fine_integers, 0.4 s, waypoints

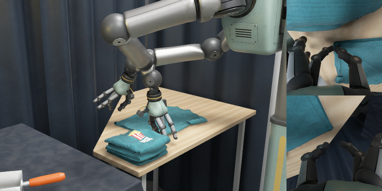R 622 169 830, 38 11 -92, 27 93 23, 26, tips 0 -23 145, 23 101 130, 0 21 147, -23 102 129. L 365 177 781, -8 -12 -99, 97 -22 -5, 0, tips 0 10 145, 23 -78 146, 0 -7 149, -23 -77 145. Base. Camera -479 1261 1353, 62 -73 -29, -76 -65 1
62229,16935,82955,4472,27285,2469,2631,0,-2278,14480,2303,10138,13036,0,2123,14686,-2303,10246,12895,36530,17653,78109,24160,19301,-2085,0,0,966,14508,2303,-7753,14557,0,-668,14881,-2303,-7705,14518,0,0,0

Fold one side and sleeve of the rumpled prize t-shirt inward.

58871,12643,85054,8202,26901,2725,2658,0,-2279,14503,2303,10298,12917,0,2133,14699,-2303,10213,12953,36425,18073,78142,22712,20313,-2954,0,0,-392,13909,2303,-7669,14560,0,1773,13538,-2303,-7713,14511,4,-14,-2
